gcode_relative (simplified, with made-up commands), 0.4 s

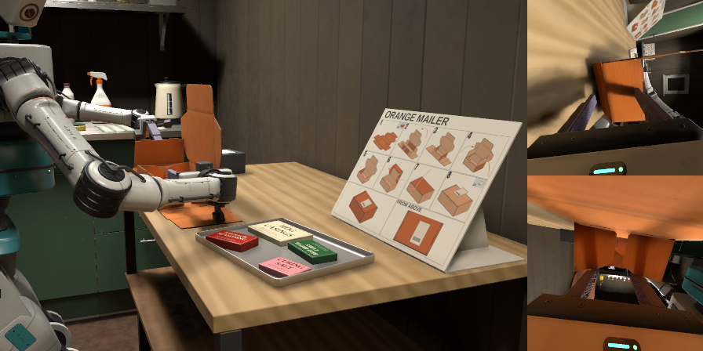R 456 -140 909, 11 99 -4, -99 11 -1, 74. L 490 146 914, -11 -92 -38, -5 -38 93, 91. Base. Camera -114 -1413 1169, 53 83 -19, 84 -54 0

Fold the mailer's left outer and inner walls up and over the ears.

T1 G91 G1 X0.0 Y0.0 Z0.0 A0.0 B0.0 C0.0 S75.2
T2 G91 G1 X-7.2 Y-55.8 Z7.3 A8.5 B-0.9 C0.0 S64.7
